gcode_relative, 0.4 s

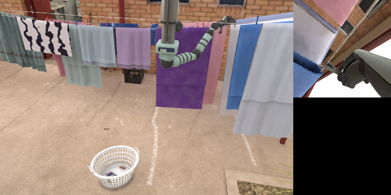R 566 -593 1577, 9 -99 14, 99 11 13, 3, tips 15 38 123, 21 57 124, 5 56 124, -12 42 56, -28 39 51. Base. Camera -1862 -210 2068, 84 18 -52, 21 -98 1

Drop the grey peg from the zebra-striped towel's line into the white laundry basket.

G91 G1 X-4.1 Y3.7 Z23.7 A0.0 B0.0 C0.0 S0.0
